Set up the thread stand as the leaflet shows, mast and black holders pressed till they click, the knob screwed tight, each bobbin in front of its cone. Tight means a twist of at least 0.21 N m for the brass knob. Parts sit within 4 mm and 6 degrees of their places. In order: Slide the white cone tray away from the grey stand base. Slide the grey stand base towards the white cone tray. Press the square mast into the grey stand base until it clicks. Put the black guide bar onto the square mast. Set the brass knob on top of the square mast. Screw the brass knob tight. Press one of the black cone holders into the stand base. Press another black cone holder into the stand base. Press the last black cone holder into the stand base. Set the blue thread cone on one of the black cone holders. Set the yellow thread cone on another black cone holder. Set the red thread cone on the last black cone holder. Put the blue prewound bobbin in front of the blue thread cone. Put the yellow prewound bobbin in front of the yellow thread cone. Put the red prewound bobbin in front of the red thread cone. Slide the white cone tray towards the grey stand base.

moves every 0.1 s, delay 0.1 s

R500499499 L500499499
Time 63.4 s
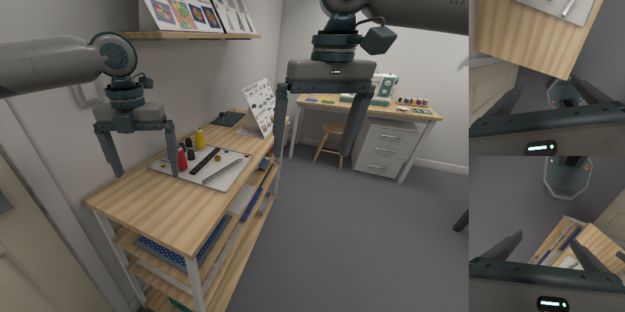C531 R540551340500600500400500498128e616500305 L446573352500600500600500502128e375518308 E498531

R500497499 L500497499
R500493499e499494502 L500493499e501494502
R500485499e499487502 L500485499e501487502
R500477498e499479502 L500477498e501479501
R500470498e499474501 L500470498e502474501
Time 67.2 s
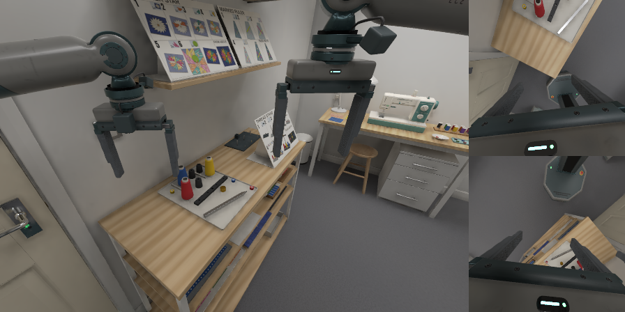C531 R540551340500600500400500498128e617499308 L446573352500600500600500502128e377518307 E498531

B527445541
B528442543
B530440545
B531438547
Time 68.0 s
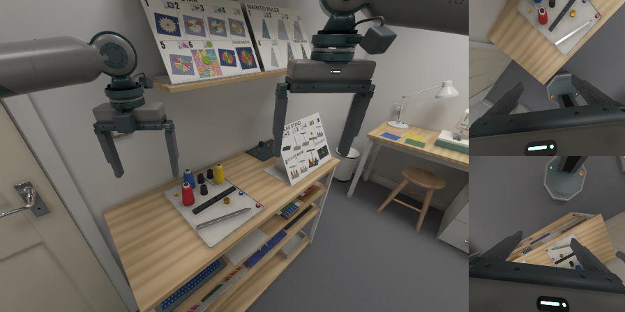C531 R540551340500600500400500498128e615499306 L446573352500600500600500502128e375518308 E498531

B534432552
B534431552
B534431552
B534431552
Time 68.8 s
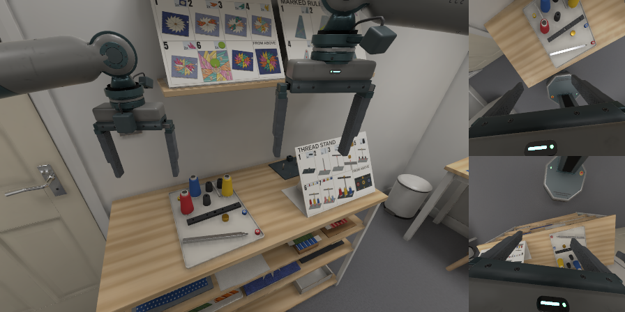C531 R540551340500600500400500498128e617499309 L446573352500600500600500502128e376518307 E498531

B531436548
B530438546
B529441545
B528444543
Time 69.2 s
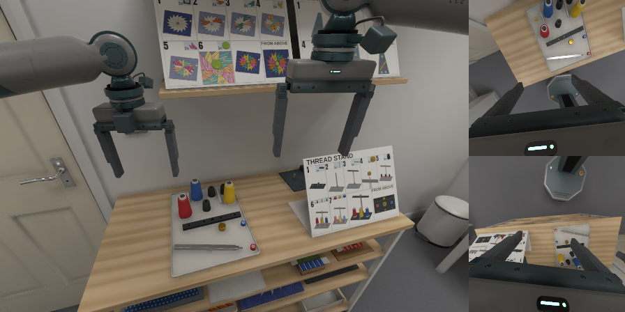C531 R540551340500600500400500498128e615499305 L446573352500600500600500502128e375518307 E498531

B527446541
B525448538
B523451536
B521455534
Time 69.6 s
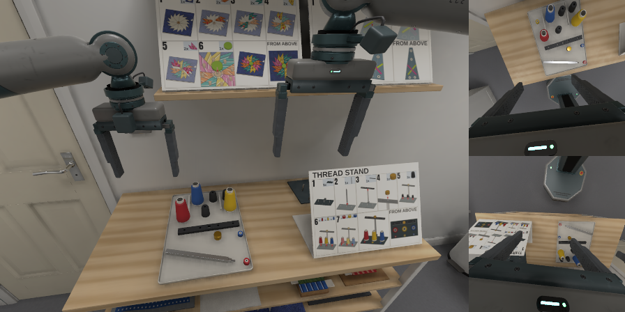C531 R540551340500600500400500498128e615499305 L446573352500600500600500502128e375518307 E498531

B519459531
B518463528
B516467525
B514470522
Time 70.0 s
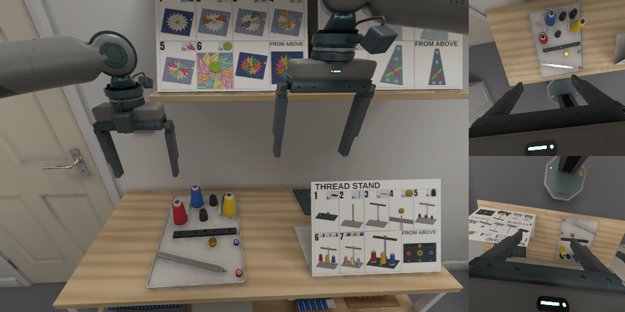C531 R540551340500600500400500498128e615499305 L446573352500600500600500502128e374518307 E498531

B511474519
B510479516
B508484512
B505488509
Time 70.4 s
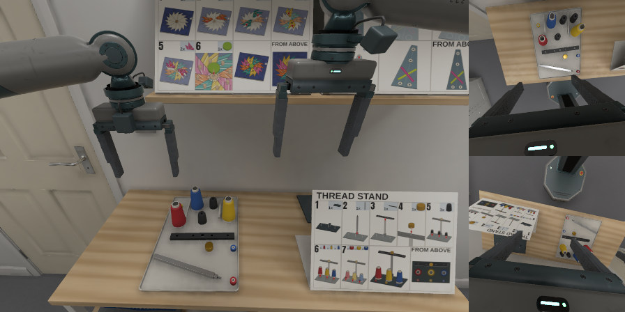C531 R539551340500600500400500498128e615499305 L446573352500600500600500502128e374518307 E498531

B503492506
hold
hold
hold
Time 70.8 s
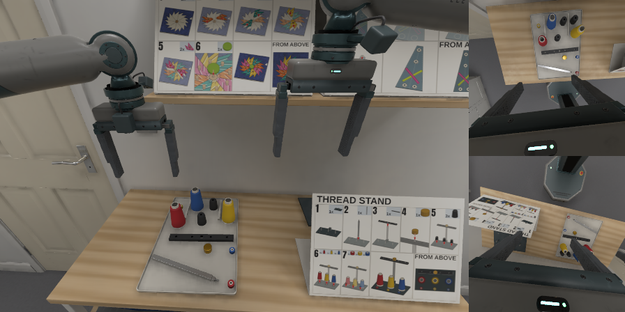C531 R540551340500600500400500498128e615499305 L446573352500600500600500502128e374518307 E498531

hold
hold
hold
hold
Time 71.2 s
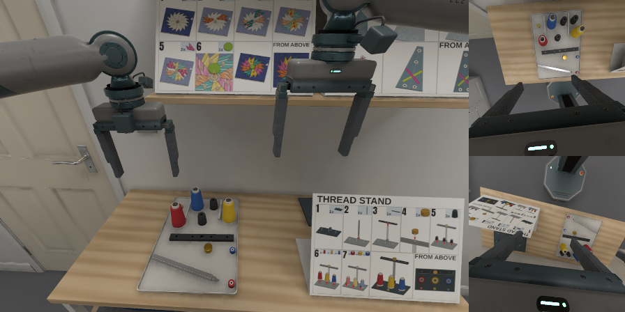C531 R540551340500600500400500498128e616499305 L446573352500600500600500502128e375518307 E498531

hold
R500499498
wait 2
E501502
E509516
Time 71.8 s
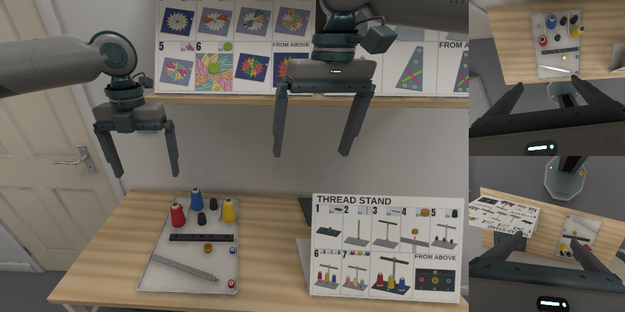C531 R540551340500600500400500498128e615499305 L446573352500600500600500502128e375518307 E498531

E521539
E530556
E529555
hold
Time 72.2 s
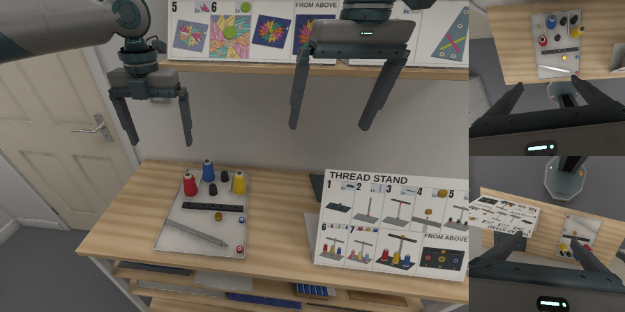C540 R549548338500600500400500506128e621496297 L457570357500600500600500494128e382515319 E503540

hold
hold
hold
hold
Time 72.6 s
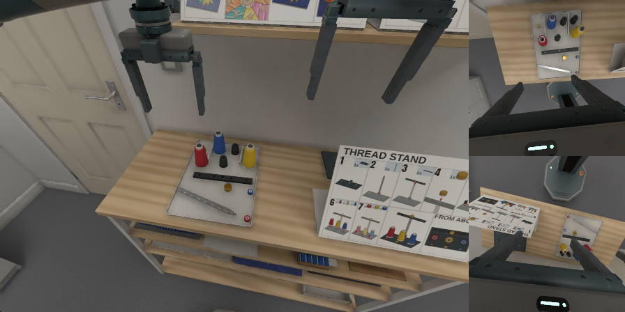C545 R554546336500600500401500511128e624495292 L463568360500600500599500489128e386513325 E506545

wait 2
R498514500500500500489 L496513501500501500485
R496531502500501500472 L491529503500501500462
R493551504500502500500e503521515 L485548506500502500500
R492563506500502500484e502525518 L482559509500502500478
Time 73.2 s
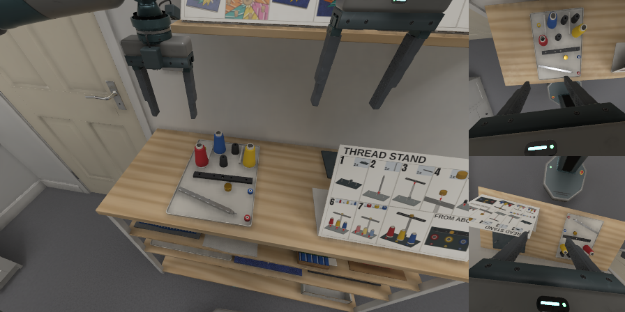C545 R553552337500600500401500511100e625496293 L461573361500600500599500489090e385515326 E506545

R490569506500502500500e501527520 L480566510500503500500
R490572505500502500483e499530522 L480568510501503500483
R490573505e498532523 L481569512
R491573507501503501486e496534524 L483569514501502500488
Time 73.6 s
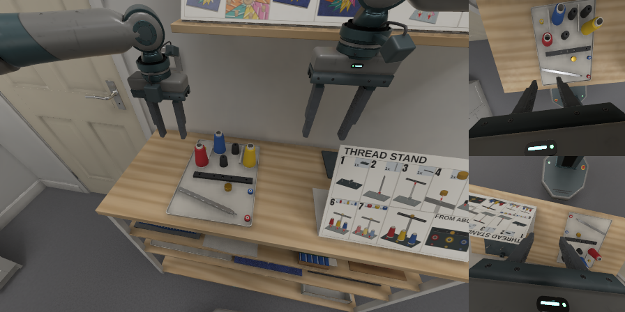C545 R550574339501600499401501514067e625504299 L455594365500600500599500486051e380526326 E506545

R492572511e494536525 L486569517
R494571517501503501489e492538526 L488569519500501500492
R496569524e490540526 L490569522
R499565532500502500494e489540525 L491567524501501500496
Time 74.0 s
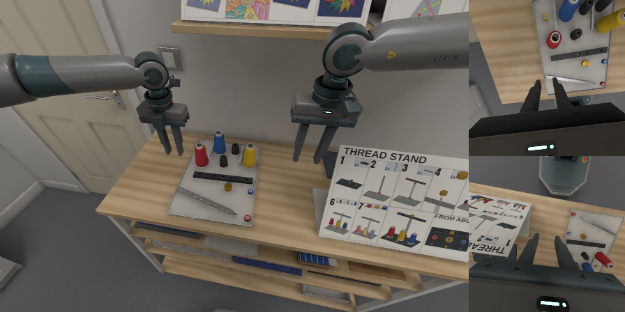C545 R548598344500600500401500517042e624515307 L451617370500600499599500484031e378538327 E506545

R502559540501502500500e488539523 L493562523
R506554548501502500500e484537523 L495554521
R509546555501502500500e483534521 L498540516
R511540560501502500500e480533521 L499527512
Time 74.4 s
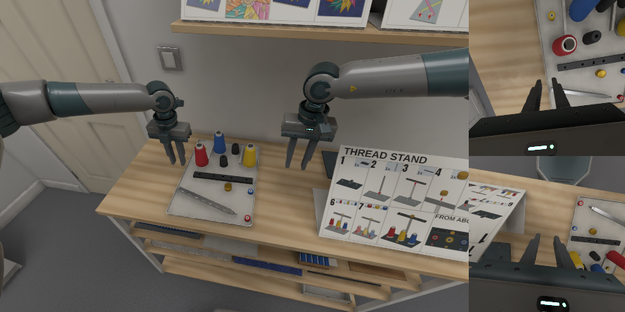C545 R548617357500600499402500519036e620527314 L448637378500600499599500483027e380549330 E506545

R513534564e477531521 L500514506
R514530565501502500497e474531521
R514526561e472527520
R512522555502501500500
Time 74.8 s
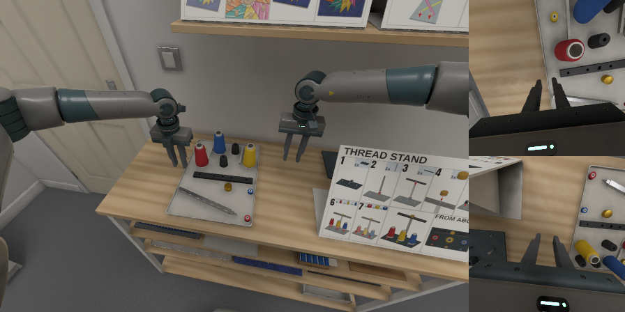C545 R552629377500600499402500521033e613537320 L448642380500600500599500483027e382552331 E506545

R509516542 L500499499
R507511529
R505507516
R502505507
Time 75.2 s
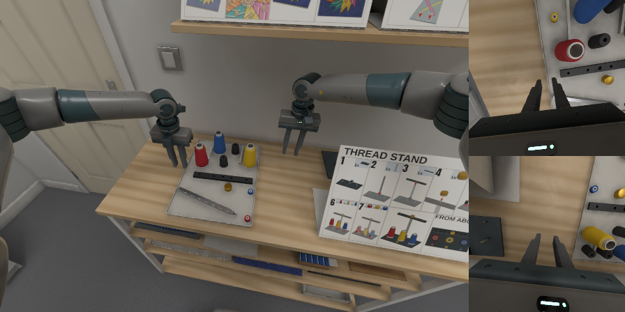C545 R555635390500600499402500521033e606544325 L448643380500600500599500483027e382552331 E506545

R501504502
R500504500
hold
hold
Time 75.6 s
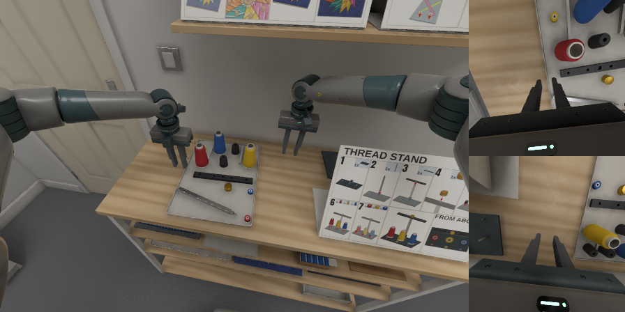C545 R555637392500600500402500521033e605545326 L448643380500600500599500483027e382553331 E506545

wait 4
R501498498 L501498498
hold
hold
R501499498 L501498498
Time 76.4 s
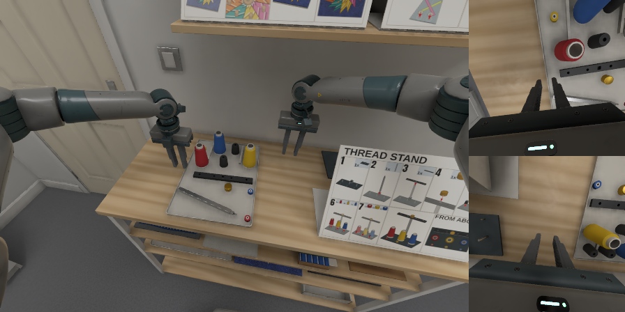C545 R555637391500600500402500521033e605545326 L448642380500600500599500483027e382552331 E506545

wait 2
R515499501500501500500 L500511500
R531498503500503500500 L500523500
R550498505500504500500 L501532500
R562499505500505500500 L502532500
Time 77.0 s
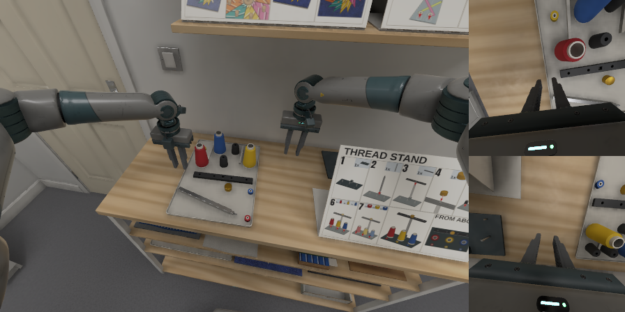C545 R559637392500600500402500522033e607546325 L448645380500600500599500483027e382554331 E506545

R570499504500505500500 L501526500500500500500e507512504
R573500502500505500500e528505484 L500519499500500500473e505509503
R573500500500505500500e526504484 L500510499
R573500498500505500500
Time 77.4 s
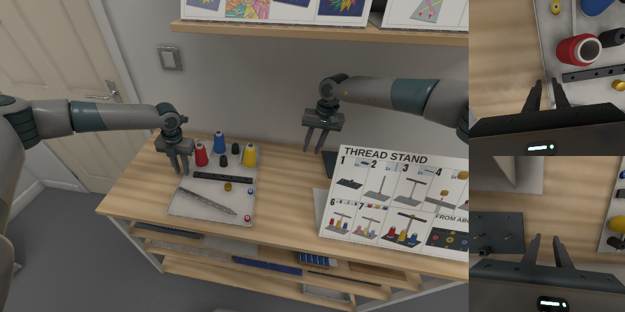C545 R579636394500600500404500528033e617547319 L448654380500600500599500483027e383558332 E506545

R573501495500505500500
R574502493500505499500
R574503492500505499500
R572502491500505499500
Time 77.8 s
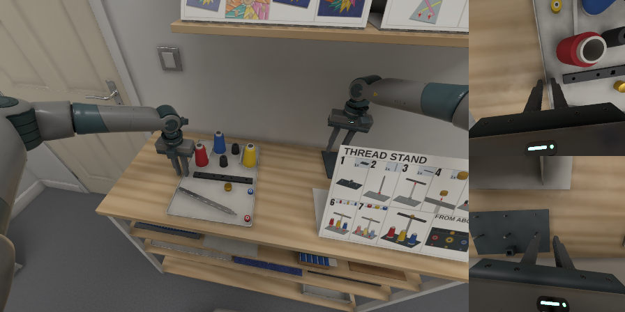C545 R603637393499600500406499533033e626548313 L448656380500600500599500483006e384559332 E506545

R566502490500505500500
R557502491501505500500
R543501492
R530501494500503499500
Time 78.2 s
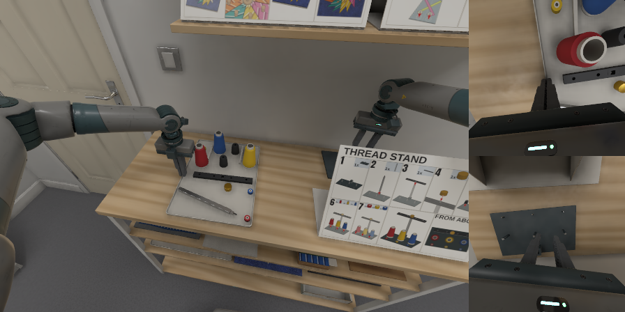C545 R624638390499600500407499538033e633551307 L448656380500600500599500483003e384559332 E506545

R516502496
R508504498500501499500
R502505499
R501504499
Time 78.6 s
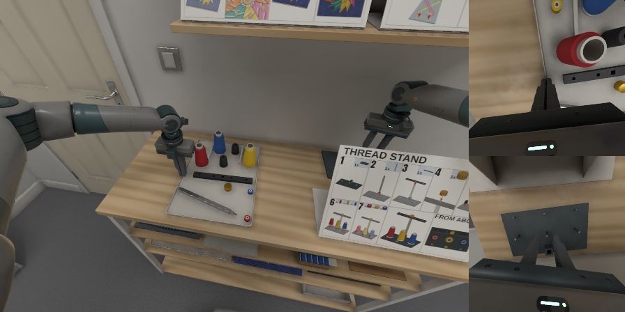C545 R632639389500600500408500540033e634552306 L448656381500600500599500483003e384559332 E506545

hold
hold
hold
hold
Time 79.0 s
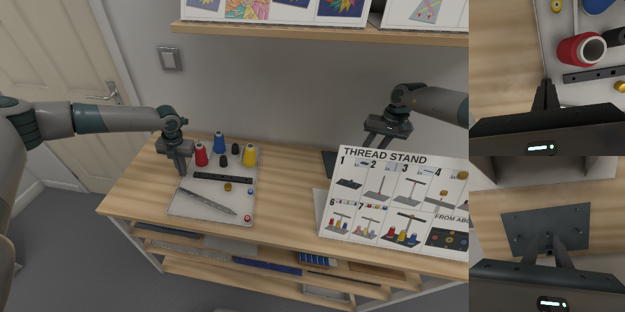C545 R632641389500600500408500540033e634552306 L448656381500600500599500483003e384559332 E506545

hold
hold
R498499498
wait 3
R499511499 L493499499
R498522499 L485499499
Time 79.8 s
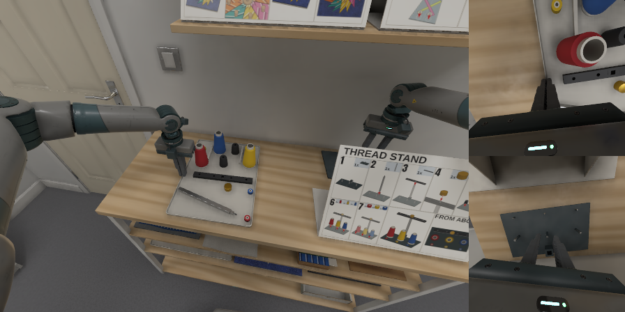C545 R632641389500600500408500540033e634552306 L448656381500600500599500483003e384559332 E506545

R498530498e491516508 L477499500
R498528499 L473499500
R498523498 L472499500
R498518499500500500467 L471499500
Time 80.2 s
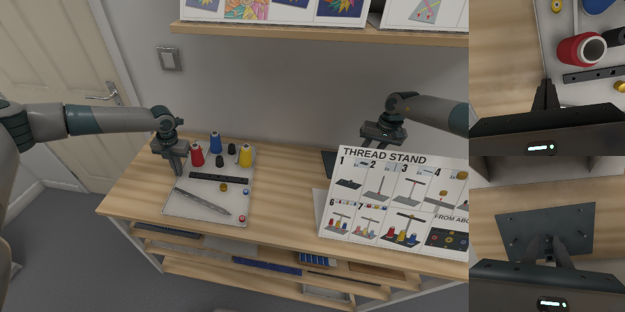C545 R632649389500600500408500540033e633556307 L443656381500600500599500483003e380559330 E506545

R499511499 L472499500
L472499500
L473499500
L474499500
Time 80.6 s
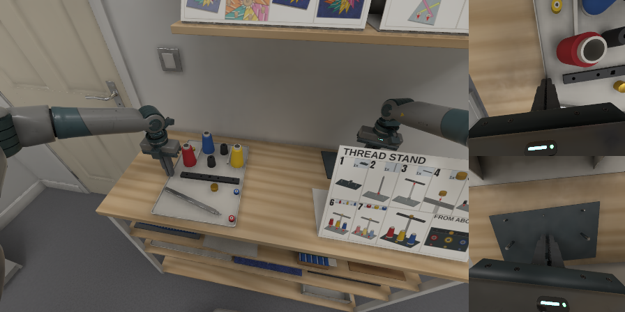C545 R632653389500600500408500540007e632559308 L434656381500600500599500483003e375559327 E506545

L474499500
L474499500
L473499500
L473499501
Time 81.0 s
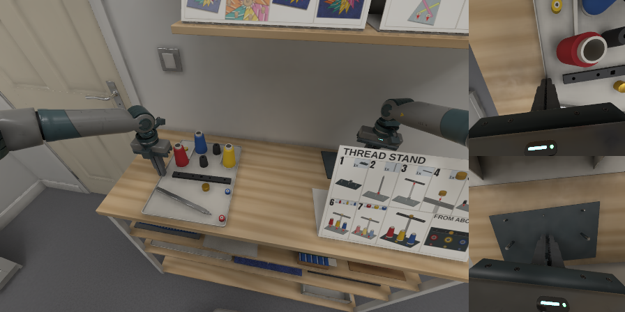C545 R632653390500600500408500540008e632559308 L426656382500600500599500483003e371560323 E506545

L473499501e490497491
L474499501
L473499500
L474499500
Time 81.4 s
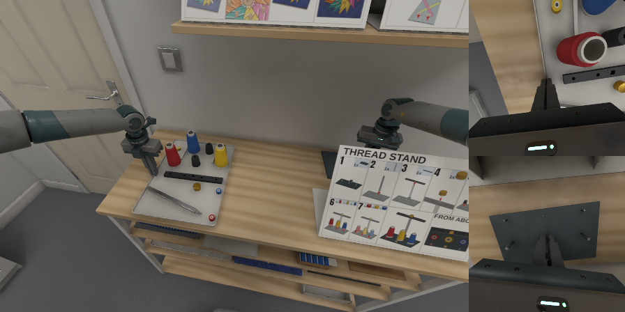C545 R632653390500600500409500540008e632559308 L417656382500600500599500483003e367559320 E506545

L476499500
L481499500
L487499500
hold
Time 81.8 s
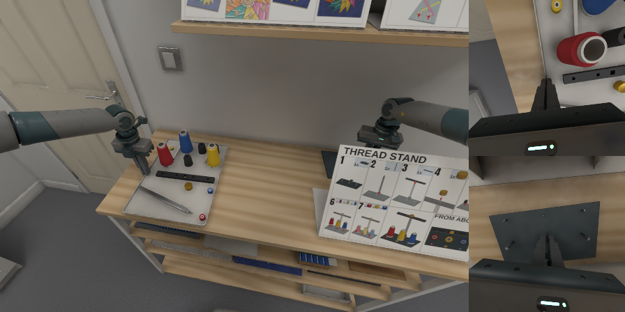C545 R632653390500600500409500540008e632559308 L409656382500600500599500483003e364558316 E506545

hold
hold
hold
R491501500500499500500
R482500500500497500500
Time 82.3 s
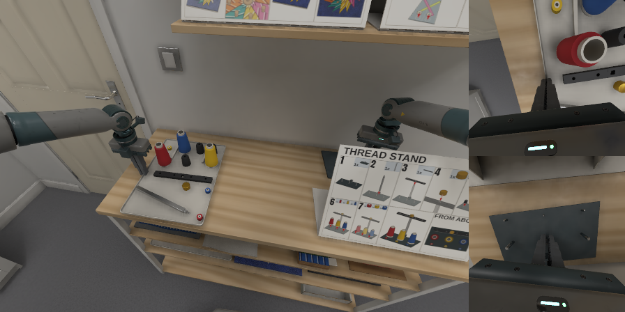C545 R632653390500600500409500540008e632559308 L408656382500600500599500483003e363558316 E506545

R470499501500495500500
R457499501500493500500
R445499502500491501500
R437499502499490502500
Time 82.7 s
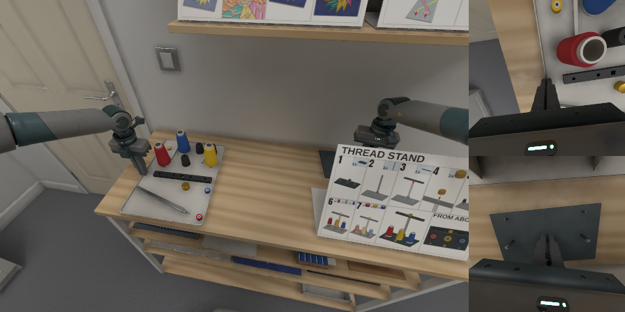C545 R627653389502600500407502537008e631558308 L407656382499600500599501483003e361558315 E506545

R434498503500490502500e481499518
R435498504499491502500e478497518
R438497505500491501500
R439497505500492502500
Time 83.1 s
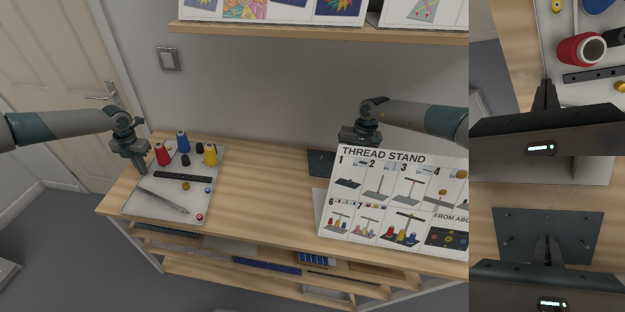C545 R613653390501600500404501529008e628556311 L407656382500600500599500483003e362559315 E506545

R440497505500493501500
R441496505500494501500
R438496505501494501500
R437496505
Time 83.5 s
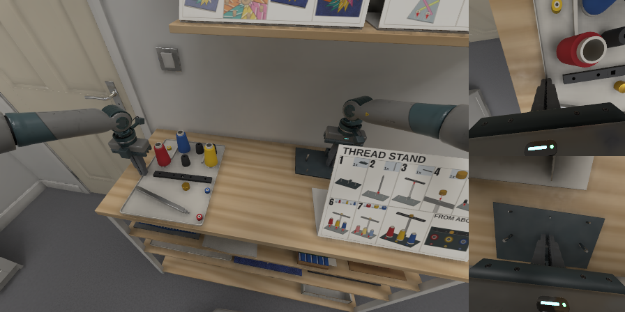C545 R599653391501600500403501523008e624556314 L407656382500600500599500483003e361558315 E506545

R437496506
R438496507501497501500
R439495507
R440495507
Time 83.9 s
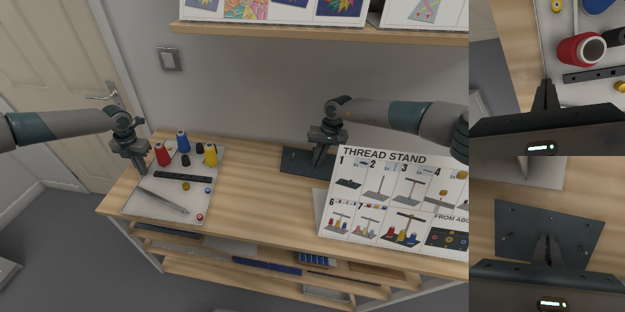C545 R586654393500600500402500521007e617556319 L407656382500600500599500483003e362558315 E506545

R438495507500497501500
R439495507e462500519
R439495506
R438495506
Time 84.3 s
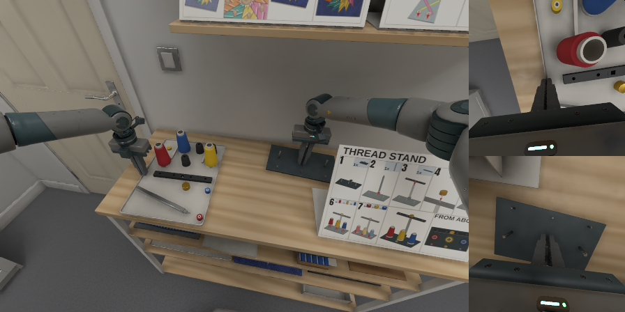C545 R569654395500600500402500519008e608557324 L407656382500600500599500483003e362558315 E506545

R438495506501498501500
R439495506
R438495506501498501500
R440495507
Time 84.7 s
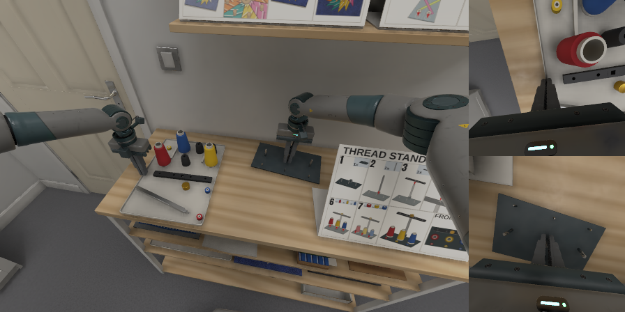C545 R555653397501600499402501519008e599557328 L407655382500600500599500483003e362558315 E506545

R442495506501498500500
R445495505
R451494504
R459494503
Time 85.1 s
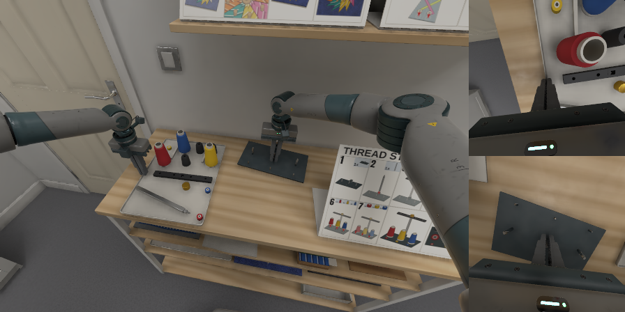C545 R541654399501600499402501518008e588558332 L407656382500600500599500483003e362558315 E506545

R471494501
hold
R489494500
hold
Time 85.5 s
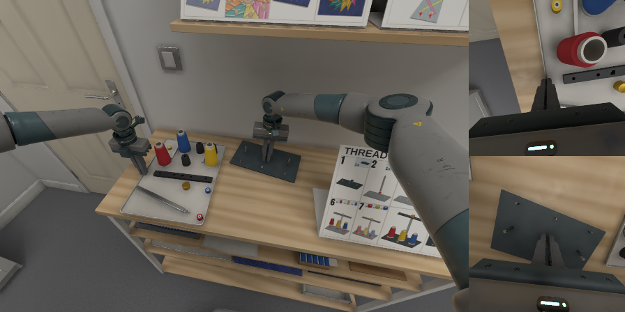C545 R534654399500600500402500518008e582559333 L408655382500600500599500483003e363558315 E506545

hold
hold
R497496499500499500512
R499497499500503500500
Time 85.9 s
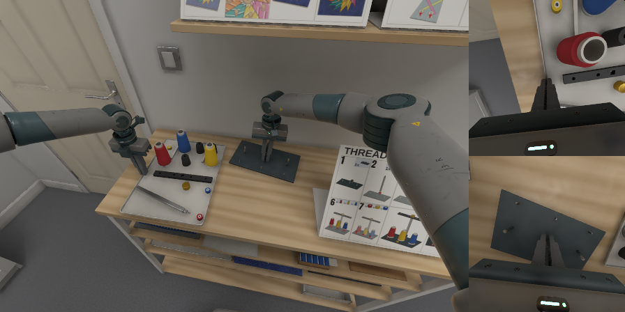C545 R534654399500600500402500517008e581559333 L408655382500600500599500483003e363558315 E506545

R500498499500522500500
R503500499500545500500
R503500500500562500500e494497501
R503499501501570500500
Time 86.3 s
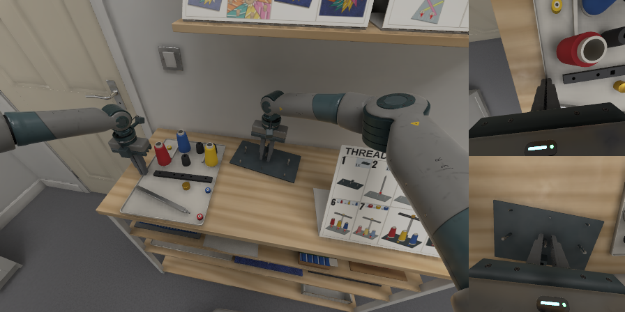C545 R534653400500600500410500544020e582559334 L408656382500600500599500483003e363558315 E506545

R502499501500573500500
R501499501500574500500
R501499501500575500500
R501498500500571500500
